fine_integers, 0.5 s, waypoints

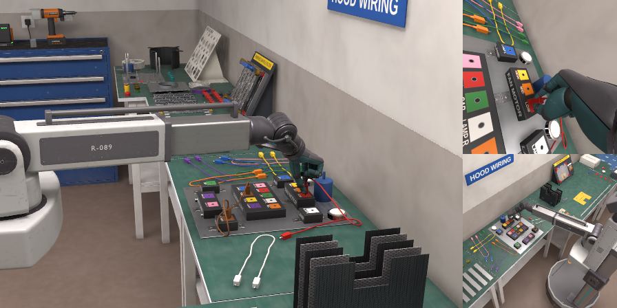R 779 241 63, 9 -5 -99, 74 68 4, 0, tips 13 42 122, 21 62 123, 7 33 71, -8 29 64, -17 31 57. Base. Camera 361 -1213 678, 14 94 -33, 99 -15 0
77942,24098,6257,12233,27805,-82,0,1283,4158,12217,2066,6201,12263,663,3309,7059,-795,2854,6431,-1707,3099,5708,0,0,0

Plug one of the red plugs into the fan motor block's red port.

78140,24069,5857,12242,27833,-101,56,2804,6249,11220,1963,3813,11415,686,3259,7003,-850,2872,6277,-1613,3106,5770,-1,0,1
